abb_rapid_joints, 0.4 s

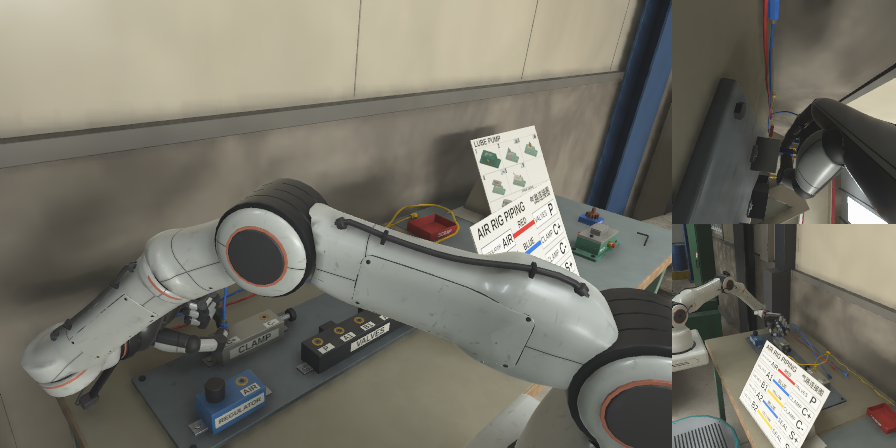R joints -31 73 61 -109 118 31, 661 71 62, -39 -83 -39, 85 -49 21, 0, tips 18 52 153, 26 80 155, 9 64 89, -14 60 80, -31 59 73. Torso joints 579. Base. Camera 3 441 627, 66 -63 -42, -67 -74 5
MoveAbsJ [-30.7,72.8,60.9,-108.6,117.6,31.2], vmax, fine, tool0;
g_MoveTo 0.0;
Set_thumb [18.0,52.5,153.0];
Set_index [26.0,79.8,155.5];
Set_middle [9.2,63.6,89.1];
Set_ring [-14.1,60.5,79.6];
Set_little [-31.2,59.5,72.6];
Set_torso [578.5];
Set_base [0.0,0.0,0.0];

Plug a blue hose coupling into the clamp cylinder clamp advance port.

MoveAbsJ [-29.8,71.4,60.3,-103.9,115.1,25.6], vmax, fine, tool0;
Set_thumb [28.3,73.2,142.4];
Set_index [30.4,58.9,143.5];
Set_middle [9.2,63.8,88.9];
Set_ring [-14.3,60.9,78.9];
Set_little [-30.6,59.4,72.6];
Set_base [0.0,-0.1,0.0];
